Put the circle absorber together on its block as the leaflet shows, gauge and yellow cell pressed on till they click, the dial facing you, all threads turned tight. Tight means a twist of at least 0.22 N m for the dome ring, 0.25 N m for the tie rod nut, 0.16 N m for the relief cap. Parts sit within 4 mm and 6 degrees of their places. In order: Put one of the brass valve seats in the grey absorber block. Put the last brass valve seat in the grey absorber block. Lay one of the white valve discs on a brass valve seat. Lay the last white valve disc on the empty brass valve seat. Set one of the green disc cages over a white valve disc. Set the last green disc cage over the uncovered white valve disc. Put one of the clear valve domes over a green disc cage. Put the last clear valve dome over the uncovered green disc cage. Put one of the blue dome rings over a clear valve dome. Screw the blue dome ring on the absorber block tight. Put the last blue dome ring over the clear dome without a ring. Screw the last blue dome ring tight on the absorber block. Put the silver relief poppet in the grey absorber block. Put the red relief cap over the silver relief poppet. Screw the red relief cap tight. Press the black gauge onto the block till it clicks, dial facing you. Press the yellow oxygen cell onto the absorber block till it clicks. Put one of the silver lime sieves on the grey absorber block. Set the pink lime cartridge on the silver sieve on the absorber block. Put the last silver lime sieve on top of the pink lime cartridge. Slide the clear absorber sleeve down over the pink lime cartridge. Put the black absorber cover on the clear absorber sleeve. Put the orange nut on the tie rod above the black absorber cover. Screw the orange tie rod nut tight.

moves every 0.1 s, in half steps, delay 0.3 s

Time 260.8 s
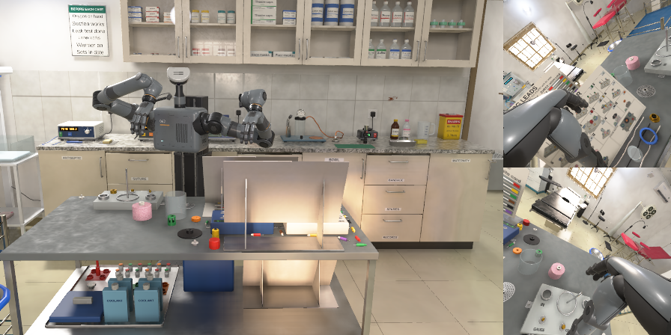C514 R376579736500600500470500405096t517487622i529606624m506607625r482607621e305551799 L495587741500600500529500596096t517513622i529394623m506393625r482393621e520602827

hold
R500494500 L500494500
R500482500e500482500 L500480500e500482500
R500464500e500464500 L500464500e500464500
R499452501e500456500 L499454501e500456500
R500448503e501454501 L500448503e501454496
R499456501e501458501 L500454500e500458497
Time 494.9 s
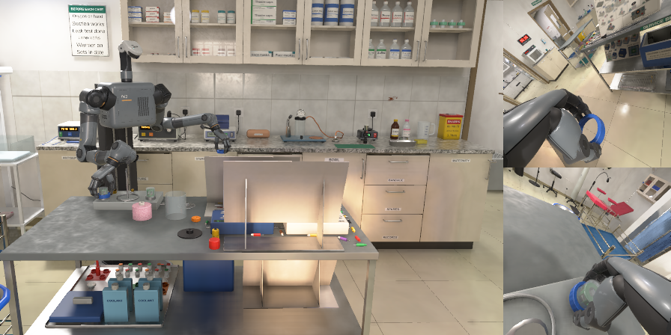C514 R328650712499600500426500433050t517513624i527579625m506579625r486543556e283620790 L453637914500600501417499556049t517487623i527420624m506421624r486457556e345598936

R500498500500494500500t500499500i500501500m500501500 Li501508499m499509498
R500498500500494500500t500499500i500501500m500501500 Li501508499m499509498
R500498500500494500500t500498500i500502500m500502500 Li501508499m499509498
R500500500500492500500t500498500i500503500m500503500 Li501508499m499509498
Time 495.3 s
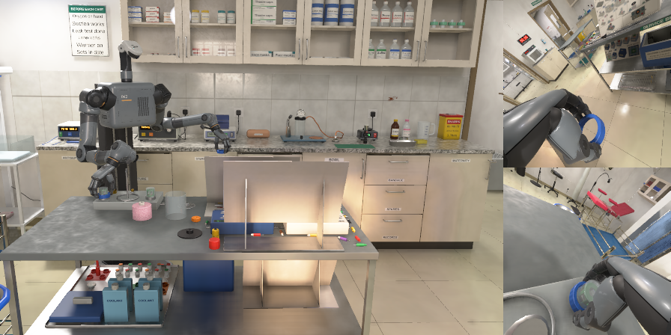C514 R328650712499600500427499431052t517512624i527580625m506580625r486543556e283620790 L453637914500600501417499556049t517487623i527420625m506421624r486457556e345598936

R500500500500478500500t500495500i500505500m500506500r500499503 Li501508499m499509498
R500500500500444500500t500496500m500505500r500498506e432488505 Li501508499m499509498
R499500501500416500500t500498500r500497507 Li501508499m499509498
R497500503500404500500r500499506 Li501508500m499509498
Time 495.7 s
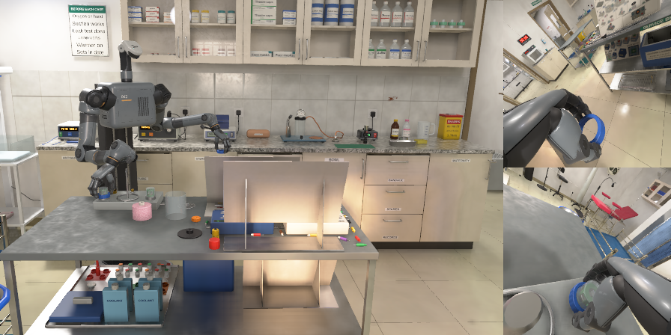C514 R329650712499600500432499427057t517510624i527583625m506582625r486543556e282620790 L453637914500600501417499556049t517487623i527420625m506421624r486457556e345598936

R499500501500402497500r500500504e387454496 Li501508500m499509498
R500500500500400497500r500500503 Lt500484498i501508499m499509498
R500500500501402499500 Li501508499m499509498
R499500501501402499500 Li501508499m499509498
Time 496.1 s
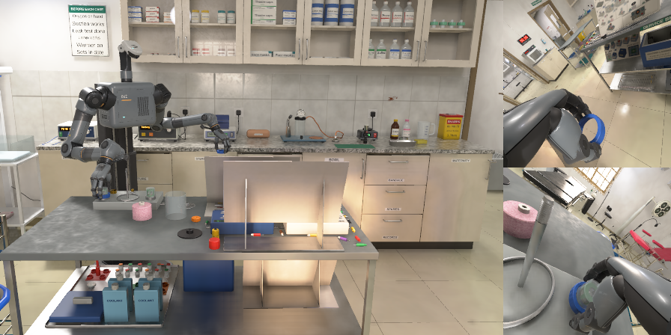C514 R328650712499600500497500400063t517507624i527586625m506587625r487541565e257612790 L453637914500600501417499556050t517487623i527420625m506421624r486457556e345598936

R499500499500402497500e422402437 Li501508499m499509498
R499498499500402497500 Lt502484498i501508499m499509498
R499498499501406499500 Li501507499m499509498
R499500499501412499500e490382404 Li501507499m499509498
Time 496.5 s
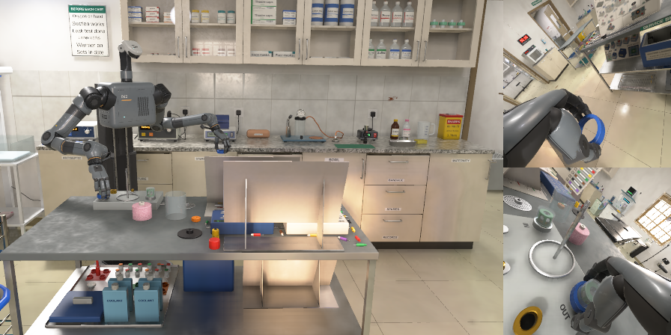C514 R328650712498600500566501425063t517507624i527586625m506587625r487540566e238595780 L453637914500600501417499556049t516487623i527420625m506421624r486457556e345598936

R499498496501416499500t500502500i500498500m500498500e512408418 Li501508499m499509498
R499496496501418499500t500505500i500495500m500495500 Li501508500m499509498
R500496497501416499500 Li501508500m499509498
R501496499501412499500t500504500i500495500m500495500 Li501508499m499509498
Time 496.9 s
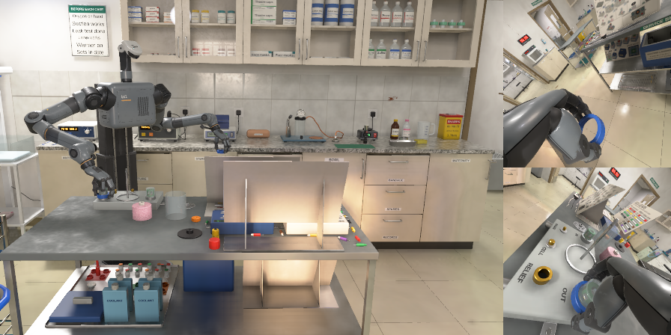C514 R328650712498600499599502484063t517507624i527586625m506586625r487540566e235571761 L453637914500600501417499556050t516487623i527420624m506421624r486457556e345598936

R501498499501408499500t500504500i500501500m500500499 Li501508499m499509498
R501498499503430500500t500504500i500501500m500501500 Li501508499m499509498
Rt500499500 Li501508499m499509498
R501498501500498500500t500505500i500496500m500496500 Li501508499m499509498
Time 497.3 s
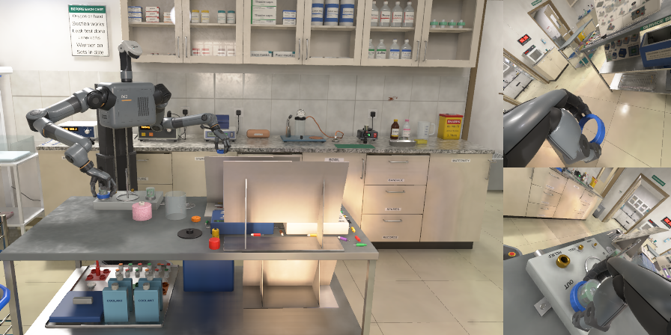C514 R328650711500600499588501548053t517512624i527582625m506582625r487540566e245574752 L453637914500600501417499556049t516487623i527420625m506421624r486457556e345598936

R500498503500506500500t501511499i499493500m500493499r500500497 Li501508499m499509498
R499498501500530500500t501516498i499491499m500491498 Li501508499m499509498
R500500500500564500500r500500497 Li501508499m499509498
R500500500500584500500t502517498i499492499m500491498r500500497 Li501508499m499509498
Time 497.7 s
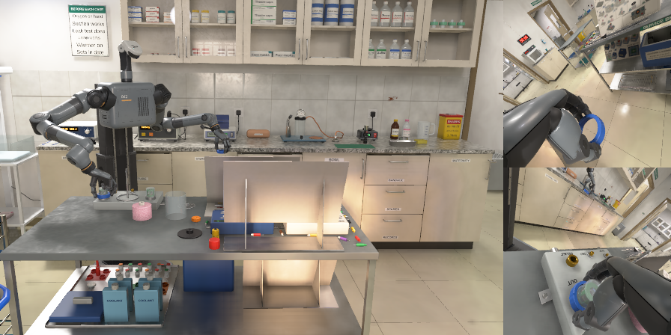C514 R328650712500600499582501557052t516513624i527581625m506581625r487540566e248575750 L453637914500600501417499556049t516487623i527420625m506421624r486457556e345598936

R499500501500588500500r500500497e454470533 Li501508499m499509498
R500500500500564500500r500500497e467486529 Li501508500m499509498
R500498500499528499500r500500497 Li501508500m499509498
Li501508499m499509498
